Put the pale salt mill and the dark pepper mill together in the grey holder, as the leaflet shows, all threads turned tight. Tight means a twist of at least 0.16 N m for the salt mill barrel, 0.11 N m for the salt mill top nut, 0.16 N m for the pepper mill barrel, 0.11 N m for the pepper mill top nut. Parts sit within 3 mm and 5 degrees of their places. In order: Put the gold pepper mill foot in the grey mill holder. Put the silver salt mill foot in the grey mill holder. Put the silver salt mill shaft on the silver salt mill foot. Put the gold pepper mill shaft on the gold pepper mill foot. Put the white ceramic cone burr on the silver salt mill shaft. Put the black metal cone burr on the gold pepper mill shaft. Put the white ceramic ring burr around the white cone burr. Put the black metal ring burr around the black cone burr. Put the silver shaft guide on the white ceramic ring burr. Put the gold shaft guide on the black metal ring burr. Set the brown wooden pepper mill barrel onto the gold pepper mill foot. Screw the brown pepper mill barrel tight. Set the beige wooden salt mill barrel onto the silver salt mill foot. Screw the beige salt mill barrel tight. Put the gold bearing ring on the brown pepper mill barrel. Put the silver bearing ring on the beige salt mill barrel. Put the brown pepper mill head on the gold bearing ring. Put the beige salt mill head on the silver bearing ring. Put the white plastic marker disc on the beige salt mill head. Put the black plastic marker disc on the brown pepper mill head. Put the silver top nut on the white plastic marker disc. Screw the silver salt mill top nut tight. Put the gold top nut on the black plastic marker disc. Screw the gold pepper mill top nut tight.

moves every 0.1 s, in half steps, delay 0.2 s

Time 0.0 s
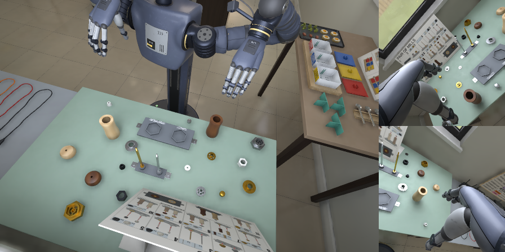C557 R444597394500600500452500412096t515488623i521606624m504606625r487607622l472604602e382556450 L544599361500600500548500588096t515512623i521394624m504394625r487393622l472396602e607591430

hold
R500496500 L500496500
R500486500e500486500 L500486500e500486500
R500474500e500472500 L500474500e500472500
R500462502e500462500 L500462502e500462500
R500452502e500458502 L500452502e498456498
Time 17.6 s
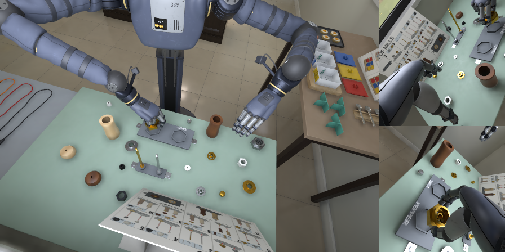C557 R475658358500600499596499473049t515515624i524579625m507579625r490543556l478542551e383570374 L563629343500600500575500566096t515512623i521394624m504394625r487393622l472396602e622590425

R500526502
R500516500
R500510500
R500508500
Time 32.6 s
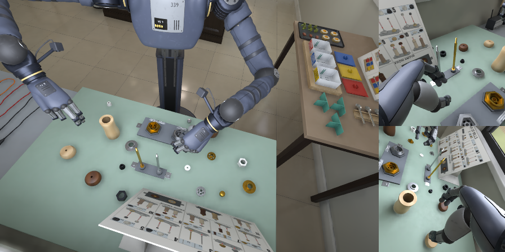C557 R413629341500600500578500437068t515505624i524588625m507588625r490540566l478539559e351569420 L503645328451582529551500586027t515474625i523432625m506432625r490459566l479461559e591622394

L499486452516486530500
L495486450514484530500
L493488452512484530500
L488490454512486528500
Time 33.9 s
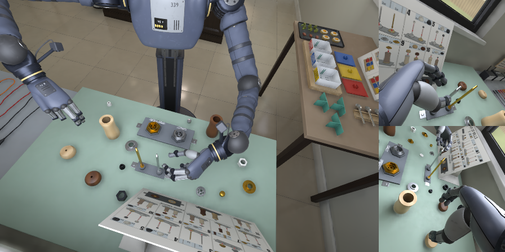C557 R413629341500600500578500437068t515505624i524588625m507588625r490540566l478539559e351569420 L497638305413541527530500596027t515474625i523432625m506432625r490459566l479461559e575630389

L474510512
L468514516500502500500
L466516514e490506502
L472512510e492504500
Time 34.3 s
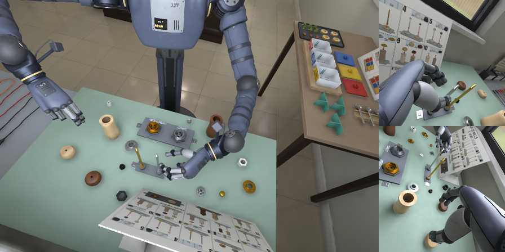C557 R413629341500600500578500437068t515505624i524588625m507588625r490540566l478539559e351569420 L493640307413541527530500595027t515474625i523432625m506432625r490459566l479461559e574630390

L480508506e494504502
L490504504
L496500502
hold
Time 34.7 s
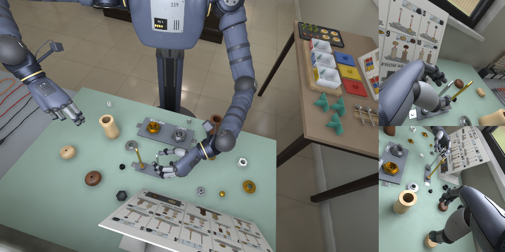C557 R413629341500600500578500437068t515505624i524588625m507588625r490540566l478539559e351569420 L487642309413541528530500595027t515474625i523432625m506432625r490459566l479461559e572632390

hold
Lt501492500i498503500m498503501
Lt500493500i499505499m498506498
Lt500493500i499506499m499507498
Lt501492499i500506498m500507497
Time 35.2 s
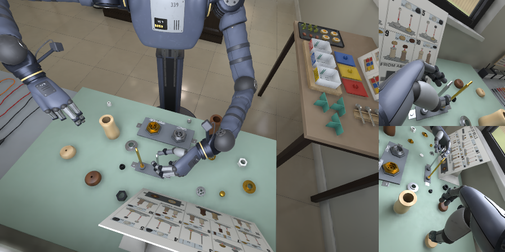C557 R413629341500600500578500437068t515505624i524588625m507588625r490540566l478539559e351569420 L487642309413541528530500595023t515471625i522433625m505433626r490459566l479461559e571632390

Lt501491499i499505499m500506498
Lt501491499i499505499m500505498
Lt501494499i499504499m500505498
Lt501495499i500505499m500505499
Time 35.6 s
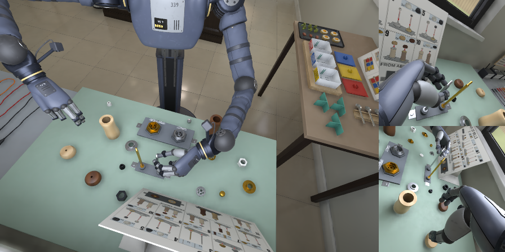C557 R413629341500600500578500437068t515505624i524588625m507588625r490540566l478539559e351569420 L487642309413541528530500595005t516462624i522441624m504441622r490459566l479461559e571632390

Lt500492498i500505499
Lt500489497m500505499
Lt500487496m500505498
Lm501506497
L500498500t499487495
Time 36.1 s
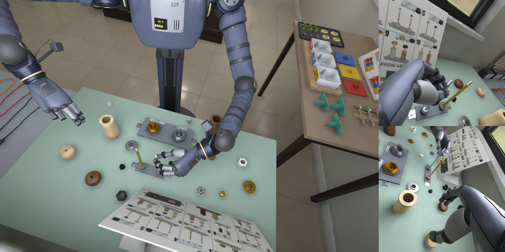C557 R413629341500600500578500437068t515505624i524588625m507588625r490540566l478539559e351569420 L487642309413541528530500595001t516460624i522443624m504445622r490459566l479461559e571632390

L500488500
L502474502
L506458512500504500500
L512448526500506500500
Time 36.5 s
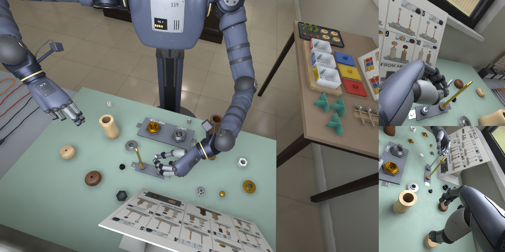C557 R413629341500600500578500437068t515505624i524588625m507588625r490540566l478539559e351569420 L487641309413541528530500595001t516459624i522442624m505444622r490459566l479461559e572632390

L525450548500510502500
L537458568502514502500
L541472580502516500500
L541484580500516500500
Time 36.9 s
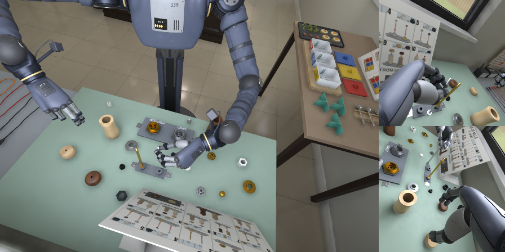C557 R413629340500600500578500437068t515505624i524588625m507588625r490540566l478539559e351569420 L490632314414541531534500594000t516458624i522441624m505444622r490459566l479461559e577629391

L535500570500516502500
L529510558502514502500
L522518542502510500500
L514520526500508500500
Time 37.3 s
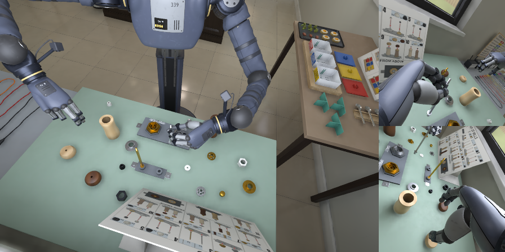C557 R413629341500600500578500437068t515505624i524588625m507588625r490540566l478539559e351569420 L498628331418541540544500590000t516458624i522441624m505444622r490459566l479461559e588630400

L506514512
L502504504
hold
hold
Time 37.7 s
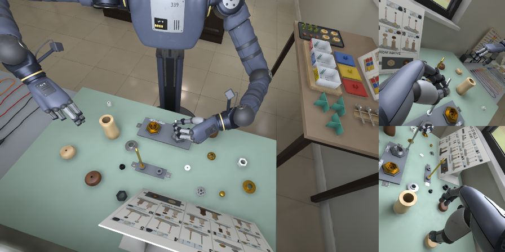C557 R413629341500600500578500437068t515505624i524588625m507588625r490540566l478539559e351569420 L502631337420540545549500587000t516458624i522441624m505444622r490459566l479461559e591631405

L504500514e514494510
L510500530496500500500
L516500544492500500500
L517500550488500498500
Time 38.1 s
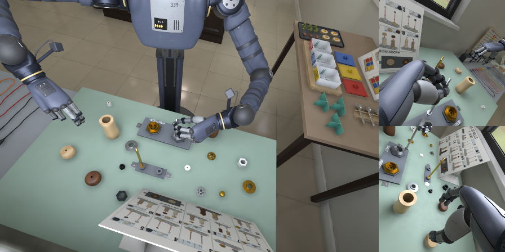C557 R413629340500600500578500437068t515505624i524588625m507588625r490540566l478539559e351569420 L502631339420540545549500587000t516458624i522441624m505444622r490459566l479461559e592630405

L516506546484500498500
L512514536482500500500
L506518520488500500500
L502518508494500500500
